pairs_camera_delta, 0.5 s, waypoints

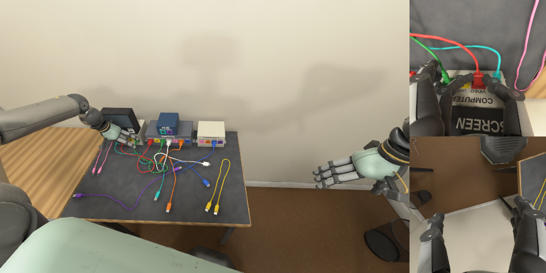R 414 138 448, 0 67 74, -97 -19 17, 126, tips 0 -75 145, 23 74 147, 0 74 147, -23 74 147. L -447 29 840, 10 48 87, -99 -7 15, 13, tips 0 16 143, 23 -78 145, 0 -14 146, -23 -78 145. Base. Camera 702, 0 -67 -75

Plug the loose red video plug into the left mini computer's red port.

R: position x=+0 y=+0 z=+0 index index_x=+0 index_y=+0 index_z=+0 middle middle_x=+0 middle_y=+0 middle_z=+0 ring ring_x=+0 ring_y=+0 ring_z=+0 | L: position x=+13 y=-12 z=-30 rotation rx=-0.4 ry=+2.2 rz=+2.5 grip=+18 thumb thumb_x=+0 thumb_y=+9 thumb_z=+2 index index_x=+0 index_y=-24 index_z=-15 middle middle_x=+0 middle_y=-9 middle_z=+0 ring ring_x=+0 ring_y=-25 ring_z=-15 | base forward=+0 left=+0 turn_left=+0.0
